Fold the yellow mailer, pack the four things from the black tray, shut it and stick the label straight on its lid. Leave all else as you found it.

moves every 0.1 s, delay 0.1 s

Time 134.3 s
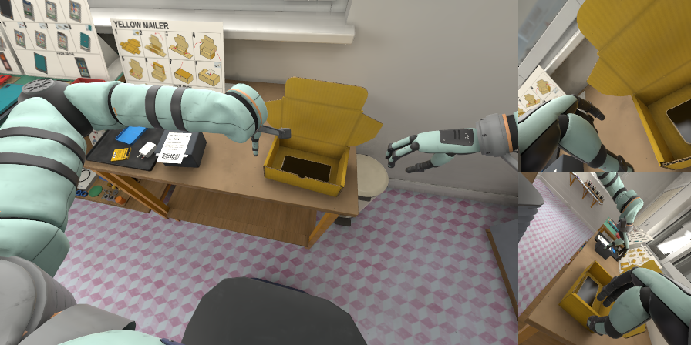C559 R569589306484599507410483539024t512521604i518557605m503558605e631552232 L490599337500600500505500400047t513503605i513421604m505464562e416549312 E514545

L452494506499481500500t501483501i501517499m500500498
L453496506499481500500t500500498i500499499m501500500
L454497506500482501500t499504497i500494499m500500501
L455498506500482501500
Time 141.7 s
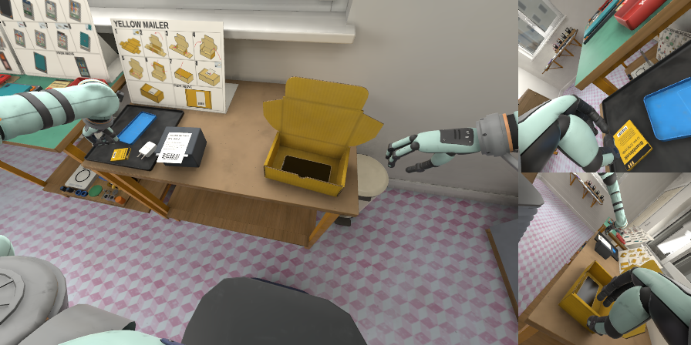C559 R569589306485599507410483539024t512521604i518557605m503558605e631552232 L373617352500600500599500511000t515471591i516455592m505463562e383542287 E514545

L500498499500510500500t500504500i499491500
L500498499500531500500t499510500i498484500
L500498499500546500500t499515501i498482500
L500498498500551500500t497518501i498481500
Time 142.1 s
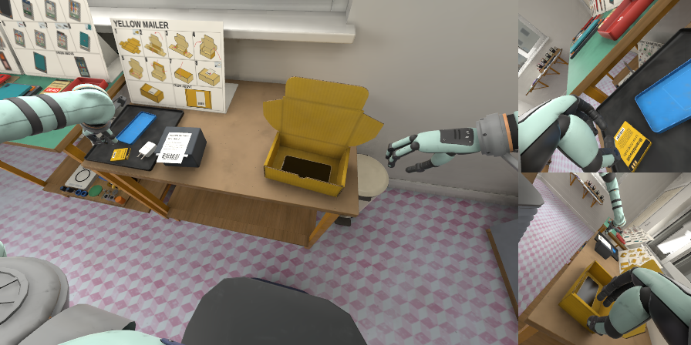C559 R569589306485599507410483539024t512521604i518557605m503558605e631552232 L373617352499600500598500480008t514476591i515446592m505463562e381540283 E514545

L500497498501552499500t499515505i499484505
L500498499500552499500t499512505i499488506
L500498499500548499500t500507504i499493505
L500498499501538499500t500505502
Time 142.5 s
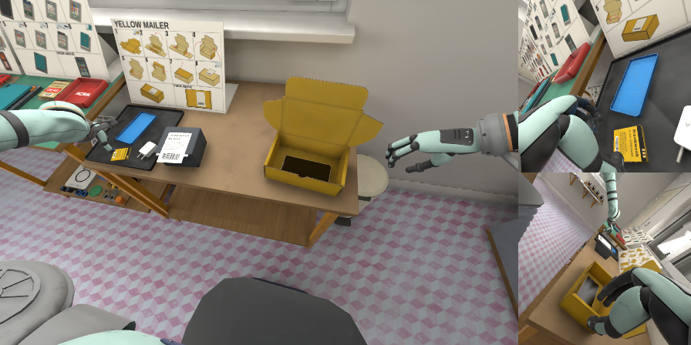C559 R570589306485599507410483539024t512521604i518557605m503558605e631552232 L373617352499600499556500417035t513493596i513427597m505463562e376533272 E514545

L500498498501530499500
L500498498500528499500
L500504500501520499500
L498515500501508500500
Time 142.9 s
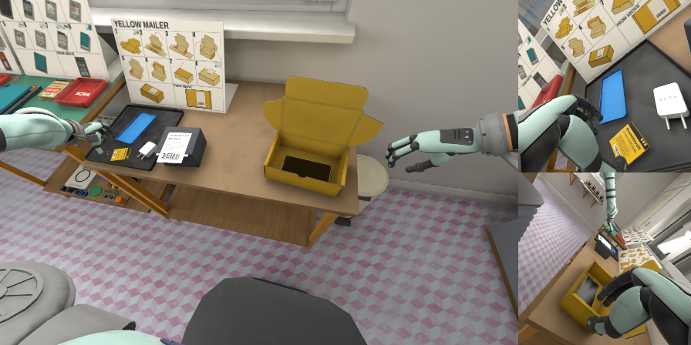C559 R570589307485599507410483539024t512521604i518557605m503558605e631553232 L373617352500600499513499401040t513497597i512425598m505463562e375530269 E514545

L498522499500502500500
L499522499
L500518499
L500515499
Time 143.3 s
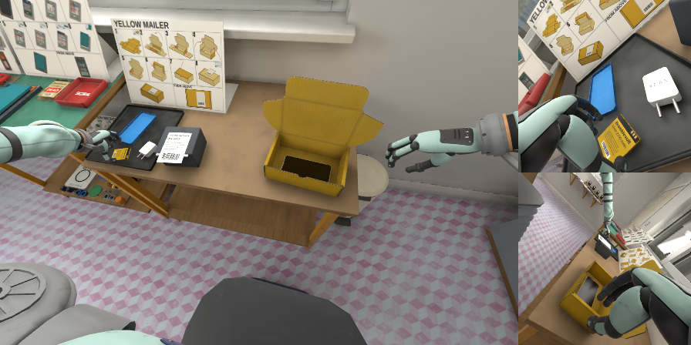C559 R570589306485599507410483539024t512521604i518557605m503558605e631552232 L372627352500600500509500400040t513497597i512425598m505463562e375536272 E514545

L501510499
hold
hold
hold
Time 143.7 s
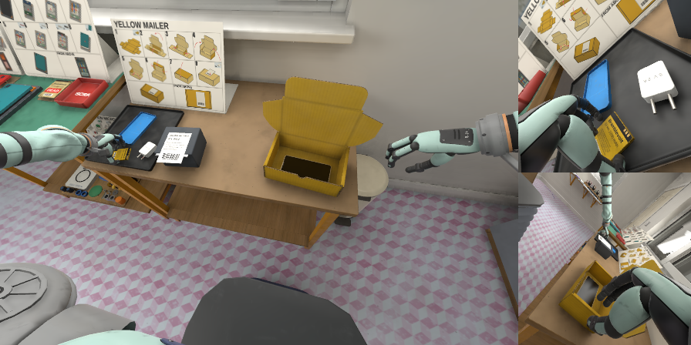C559 R569589307485599507410483539024t512521604i518557605m503558605e631552232 L372630352500600499509499400037t512494597i512425598m505463562e375539273 E514545

L499503498t500499496i500503496
L499504498t500497494i500505494
L498504498t500497495i500504494
L498504499t501496498i501504497
L499504499t501495499i501504499
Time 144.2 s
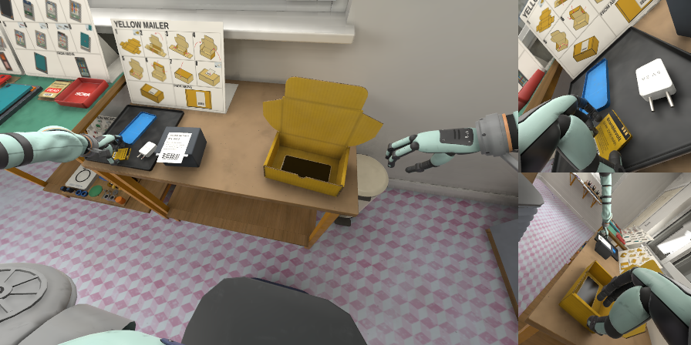C559 R569589307485599507410483539024t512521604i518557605m503558605e631553232 L372631352500600499509499400032t513491591i513430592m505463562e375539274 E514545

L499505499i500504500
Lt501495500i500500499
Lt500498500i500502500
Lt501496500i501505499m500500498
Lt501495499m500500497
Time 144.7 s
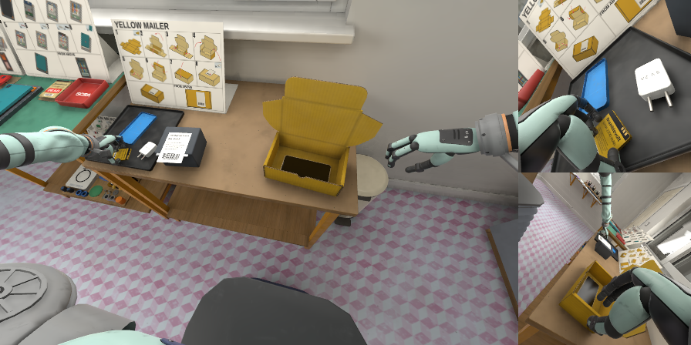C558 R569589307484599507410483539024t512521604i518557605m503558605e631553233 L373631352500600499509499400028t513488591i513432591m505463562e375540274 E514545

Li501506499
Lt501494499m500500497
L498501500t501493499i501508499
L498498500m500500497
L498493500
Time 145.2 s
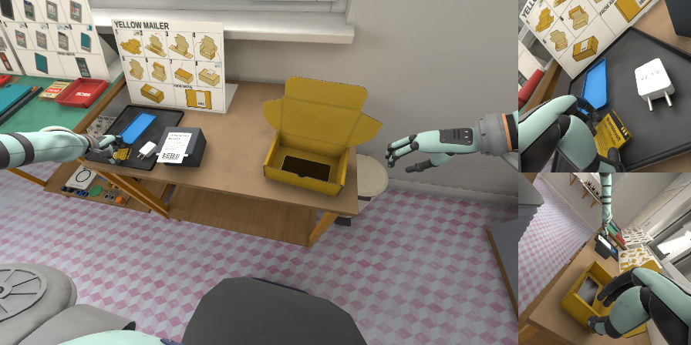C558 R569589307484599507410483539024t512521604i518557605m503558605e631553233 L373631352500600499509499400028t513488591i513432591m505463558e375539274 E514545

L499489499t500491498i501509498m500500497
L500484499i501510497
L500479499
L501474499t499490498i501511497m500499498
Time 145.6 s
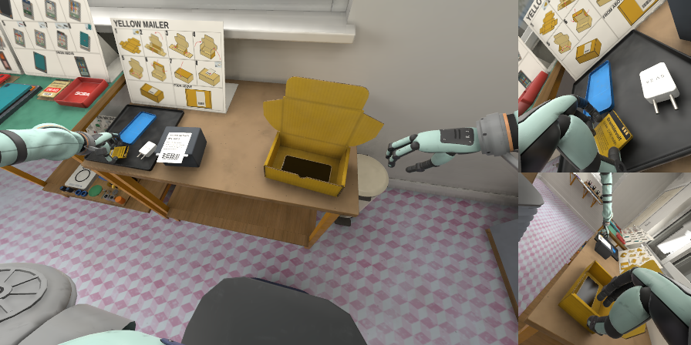C559 R570589306485599507410483539024t512521604i518557605m503558605e631552232 L372628352500600500509500400028t514488591i513432592m505463555e375537272 E514545

L501471499
L501480499
hold
hold
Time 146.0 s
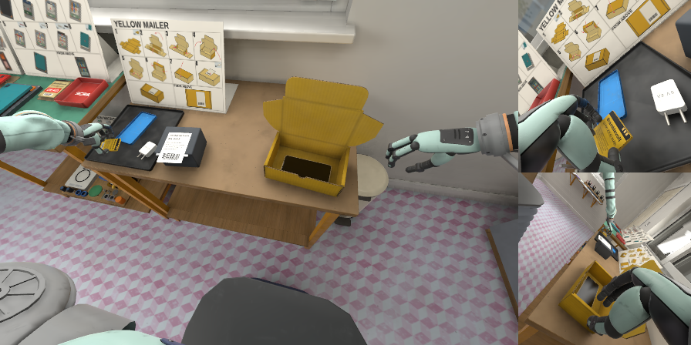C559 R569589306485599507410483539024t512521604i518557605m503558605e631552232 L372618352500600500509500400028t513488591i513432592m505462553e375531269 E514545

hold
L509477500500502500500
L519457501500503500500
L531458499500504500500
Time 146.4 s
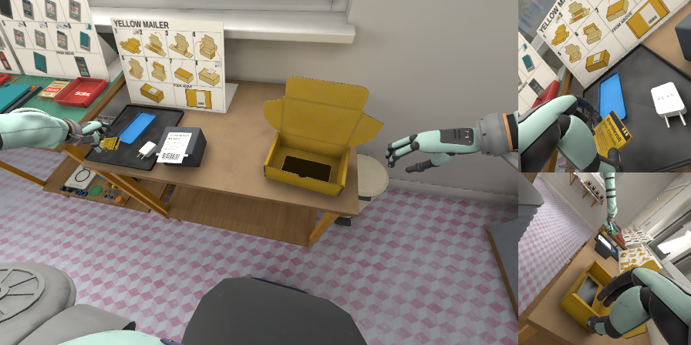C559 R570589306485599506409483539024t512521604i518557605m503558605e632552232 L374614352500600500508500400028t513488591i513432592m505462553e375529267 E514545

L541469497500505500500
L548482496500505500500
L553492496500505500500
L554496495500505499500
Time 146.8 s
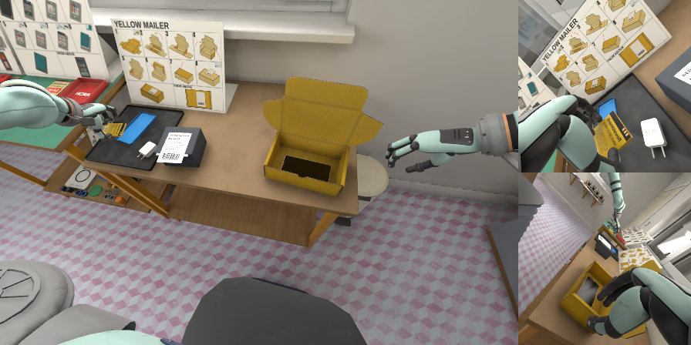C559 R569589307485599507410483539024t512521604i518557605m503558605e631553232 L390601352499600500501500400028t513488591i513432592m505462553e375523265 E514545

L554497494500505499500
L553497494500504500500
L553497494500504500500e505513520
L554497495500505499500e507513523
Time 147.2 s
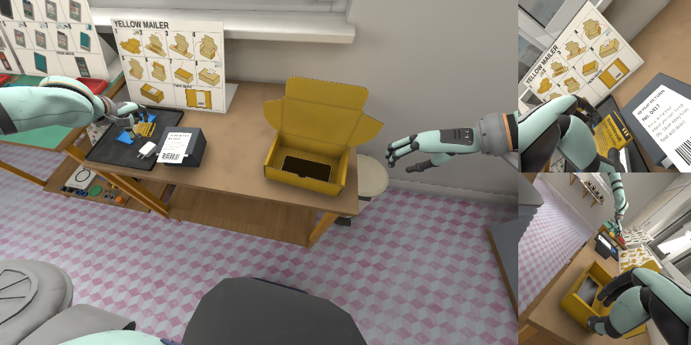C559 R569589306485599507410483539024t512521604i518557605m503558605e631552232 L414600350499600500495500400028t513488591i513432592m505462553e376527269 E514545

L554497495500505499500
L552498494500505500500
L552497494500505500500
L553497494500505499500
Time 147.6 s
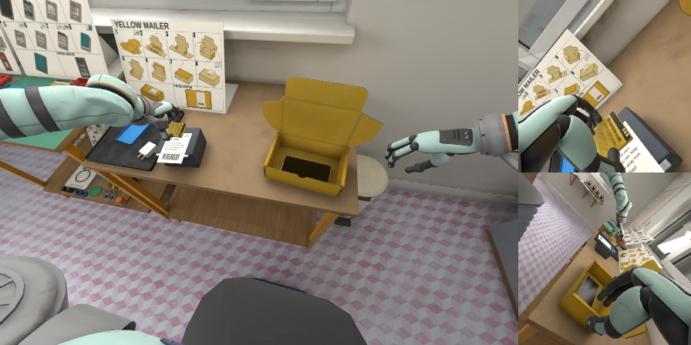C559 R569589307485599507410483539024t512521604i518557605m503558605e631553232 L438600348500600500487500401028t512488591i513432592m505462553e379533280 E514545

L553497494500505499500
L553497494500505500500e528516534
L553497494500504500500e533514534
L553498492500504500500e535514532
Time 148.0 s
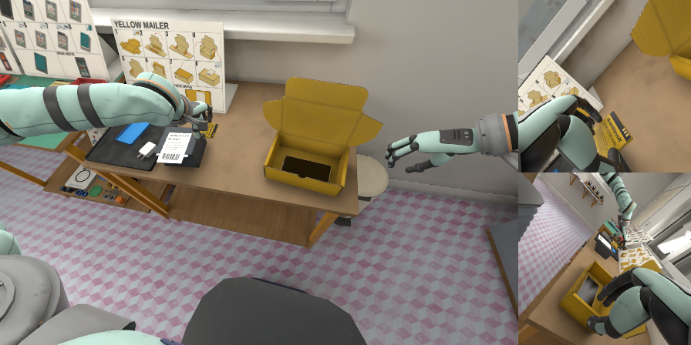C559 R569589306485599507410483539024t512521604i518557605m503558605e631552232 L462599346500600500480500402028t512488591i513432592m505462553e389541293 E514545

L552499489500505500500
L551501486500505499500
L551501485500505499500
L551501485500505500500
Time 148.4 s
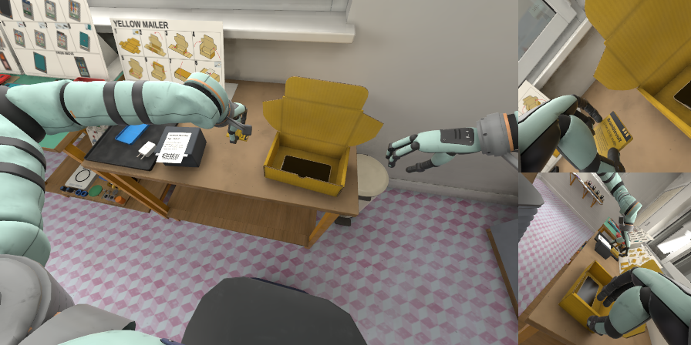C559 R569589306485599507410483539024t512521604i518557605m503558605e631552232 L485599342500600500473500404028t512488591i513432592m505462553e405546306 E514545

L550502485501504500500
L550504485501503499500
L550506485
L549509486
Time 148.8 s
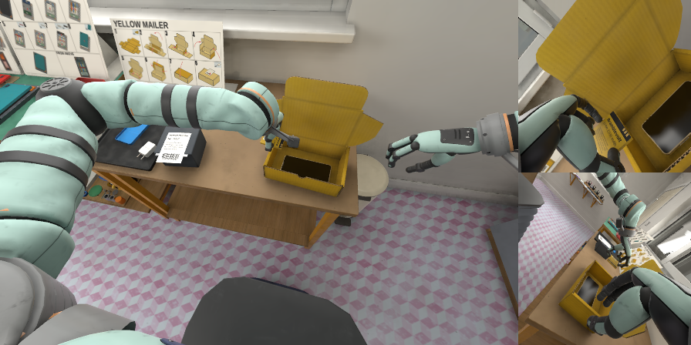C559 R569589306485599507410483539024t512521604i518557605m503558605e631552232 L508601336500600500468500405028t512488591i513432592m505462553e425551314 E514545

L546513488
L531525492e534516499
L514535497500501499500e517522496
L503534499
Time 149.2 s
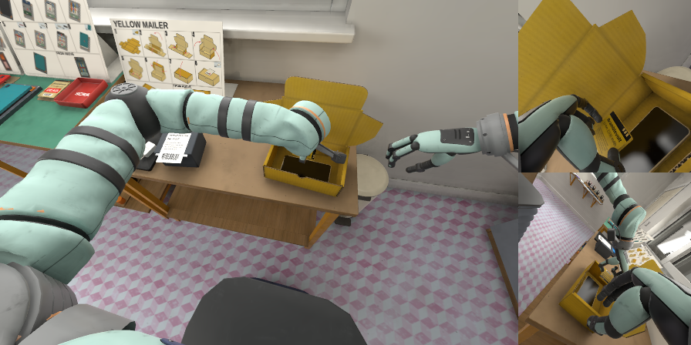C559 R569589306484599507410483539024t512521604i518557605m503558605e630552232 L527609331499600500467500405028t512488591i513432592m505462553e444556316 E514545

L498529500
L498526500
L498525499
L498520499
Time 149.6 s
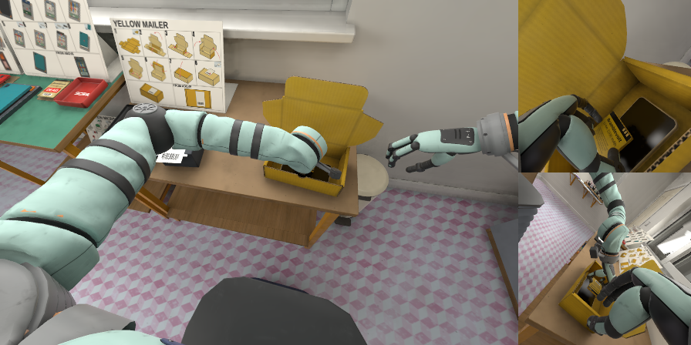C559 R569589306485599507410483539024t512521604i518557605m503558605e631552232 L528623331500600500467500406028t512488591i513432592m505462553e446565314 E514545

L499513499
L499506500
hold
hold
